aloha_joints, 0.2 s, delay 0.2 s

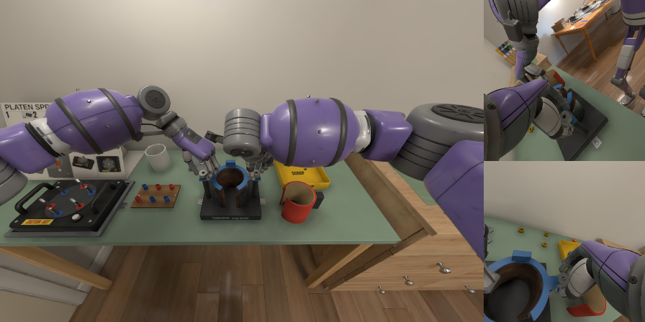R joints 115 23 -94 107 54 -103 116, 516 -45 952, -1 1 -100, 83 -55 -1, 26, tips 15 26 124, 24 67 125, 7 67 125, -10 40 66. L joints 109 42 -83 83 118 -76 -69, 513 118 952, 0 0 -100, 26 96 0, 26, tips 15 -26 124, 24 -67 125, 7 -67 125, -10 -40 66. Torso joints 417. Base. Head 0 42. Camera 175 0 1304, 74 0 -67, 0 -100 0
[1.900, 0.732, -1.442, 1.449, 2.052, -1.324, -1.198, 0.27, 0.015, -0.026, 0.124, 0.024, -0.067, 0.125, 0.007, -0.067, 0.125, -0.010, -0.040, 0.066, 2.014, 0.394, -1.634, 1.876, 0.951, -1.802, 2.020, 0.27, 0.015, 0.026, 0.124, 0.024, 0.067, 0.125, 0.007, 0.067, 0.125, -0.010, 0.040, 0.066, 0.417, 0.000, 0.000, 0.000, -0.001, 0.732]

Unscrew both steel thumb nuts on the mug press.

[1.907, 0.643, -1.436, 1.319, 2.092, -1.498, -1.441, 0.19, 0.015, -0.027, 0.124, 0.024, -0.062, 0.125, 0.007, -0.062, 0.125, -0.010, -0.040, 0.065, 2.038, 0.308, -1.656, 1.766, 1.056, -1.905, 2.231, 0.11, 0.017, 0.043, 0.119, 0.023, 0.059, 0.123, 0.005, 0.058, 0.122, -0.010, 0.040, 0.064, 0.416, 0.000, 0.000, 0.000, -0.002, 0.732]
